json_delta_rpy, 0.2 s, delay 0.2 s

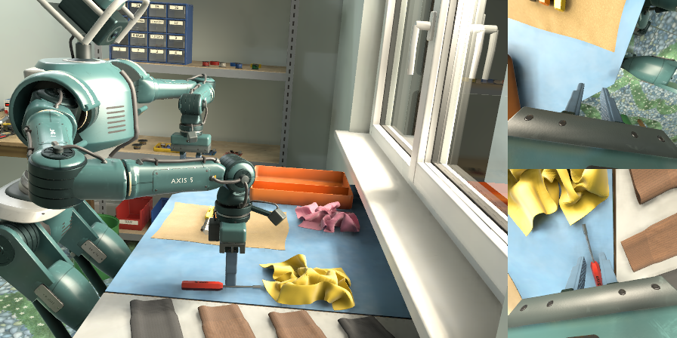R 458 -361 774, 1 1 -100, 12 -99 -1, 25. L 273 168 808, 1 0 -100, -100 0 -1, 31. Base. Camera 541 -1229 1242, -6 96 -28, 100 7 6

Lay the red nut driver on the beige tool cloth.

{"right": {"position": {"x": 0.5, "y": 0.7, "z": -7.1}}}
